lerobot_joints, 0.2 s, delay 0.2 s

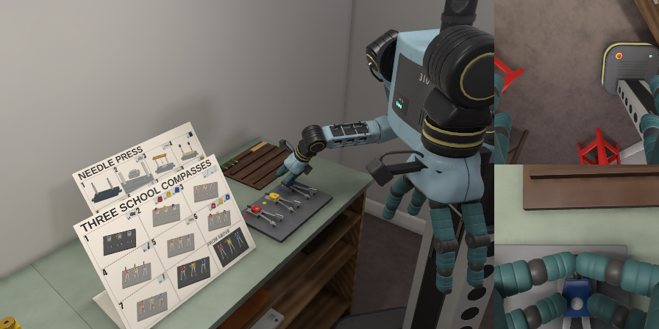R joints -33 10 5 123 -13 -73 146, 324 -370 46, 32 -39 -86, -77 -63 0, 0, tips 19 -7 109, 19 6 108, -19 16 109, -19 -15 109. L joints 20 120 -6 105 -59 97 -80, 351 448 468, 0 0 -100, 0 -100 0, 112, tips 19 66 131, 19 -66 131, -19 -66 131, -19 66 131. Torso joints 794. Base. Camera 622 794 814, -12 -85 -51, -98 17 -5
{"right_j1.pos": -32.6, "right_j2.pos": 10.2, "right_j3.pos": 5.1, "right_j4.pos": 123.2, "right_j5.pos": -13.1, "right_j6.pos": -72.8, "right_j7.pos": 145.6, "right_grip.pos": 0, "right_thumb_x.pos": 18.5, "right_thumb_y.pos": -6.7, "right_thumb_z.pos": 108.5, "right_index_x.pos": 18.6, "right_index_y.pos": 6.5, "right_index_z.pos": 108.1, "right_middle_x.pos": -18.6, "right_middle_y.pos": 15.6, "right_middle_z.pos": 109.4, "right_ring_x.pos": -18.6, "right_ring_y.pos": -15.4, "right_ring_z.pos": 109.4, "left_j1.pos": 19.8, "left_j2.pos": 119.8, "left_j3.pos": -6.1, "left_j4.pos": 104.8, "left_j5.pos": -58.6, "left_j6.pos": 97.2, "left_j7.pos": -80.1, "left_grip.pos": 100, "left_thumb_x.pos": 18.6, "left_thumb_y.pos": 66.1, "left_thumb_z.pos": 131.1, "left_index_x.pos": 18.6, "left_index_y.pos": -66.1, "left_index_z.pos": 131.0, "left_middle_x.pos": -18.6, "left_middle_y.pos": -66.1, "left_middle_z.pos": 131.0, "left_ring_x.pos": -18.6, "left_ring_y.pos": 66.1, "left_ring_z.pos": 131.0, "t1.pos": 793.6, "forward.pos": 0.0, "left.pos": 0.0, "turn_left.pos": 0.0}

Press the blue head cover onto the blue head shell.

{"right_j1.pos": -32.6, "right_j2.pos": 10.0, "right_j3.pos": 4.8, "right_j4.pos": 122.6, "right_j5.pos": -13.5, "right_j6.pos": -72.2, "right_j7.pos": 145.9, "right_grip.pos": 0, "right_thumb_x.pos": 18.5, "right_thumb_y.pos": -6.3, "right_thumb_z.pos": 107.3, "right_index_x.pos": 18.6, "right_index_y.pos": 5.3, "right_index_z.pos": 107.1, "right_middle_x.pos": -18.6, "right_middle_y.pos": 11.7, "right_middle_z.pos": 107.1, "right_ring_x.pos": -18.6, "right_ring_y.pos": -11.5, "right_ring_z.pos": 107.1, "left_j1.pos": 19.8, "left_j2.pos": 119.8, "left_j3.pos": -6.1, "left_j4.pos": 104.8, "left_j5.pos": -58.6, "left_j6.pos": 97.2, "left_j7.pos": -80.1, "left_grip.pos": 100, "left_thumb_x.pos": 18.6, "left_thumb_y.pos": 66.1, "left_thumb_z.pos": 131.1, "left_index_x.pos": 18.6, "left_index_y.pos": -66.1, "left_index_z.pos": 131.0, "left_middle_x.pos": -18.6, "left_middle_y.pos": -66.1, "left_middle_z.pos": 131.0, "left_ring_x.pos": -18.6, "left_ring_y.pos": 66.1, "left_ring_z.pos": 131.0, "t1.pos": 793.6, "forward.pos": 0.0, "left.pos": 0.1, "turn_left.pos": 0.0}
